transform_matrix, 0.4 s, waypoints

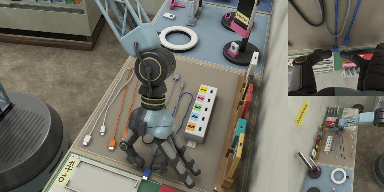R 899 -229 22, 10 -47 -88, 99 -5 14, 21, tips 0 -24 158, 30 122 159, 0 21 160, -30 122 159. Camera 1022 -598 721, -23 64 -73, 94 33 -1
matrix: 0.109 0.989 0.096 0.899 0.881 -0.051 -0.471 -0.229 -0.461 0.136 -0.877 0.022; gripper: 0.021; thumb: 0.000 -0.024 0.158; index: 0.030 0.122 0.159; middle: 0.000 0.021 0.160; ring: -0.030 0.122 0.159

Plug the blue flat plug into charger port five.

matrix: 0.101 0.990 0.099 0.899 0.881 -0.043 -0.470 -0.228 -0.461 0.135 -0.877 0.005; thumb: 0.000 -0.023 0.158; index: 0.030 0.125 0.156; middle: 0.000 0.022 0.160; ring: -0.030 0.125 0.156
